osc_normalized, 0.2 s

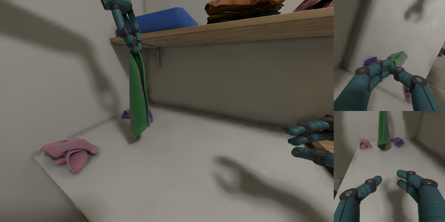R 437 -109 939, 21 87 -45, 98 -20 6, 30, tips 0 -24 146, 12 23 147, -12 23 147. L 498 297 1111, 22 -18 -96, -95 -28 -16, 0, tips 0 7 146, 12 -3 147, -12 -5 147. Base. Head 26 24. Camera 191 40 1073, 82 40 -41, 43 -90 0

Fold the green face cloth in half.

[-0.008, 0.056, -0.013, 0.021, 0.019, -0.026, 0.53, 0.000, 0.000, 0.000, 0.000, 0.000, 0.000, 0.000, 0.000, 0.000, -0.043, -0.126, 0.047, -0.059, 0.010, -0.036, 1.00, 0.000, 0.000, 0.000, 0.000, 0.000, 0.000, 0.000, 0.000, 0.000, 0.000, 0.000, 0.000, 0.000, 0.000]
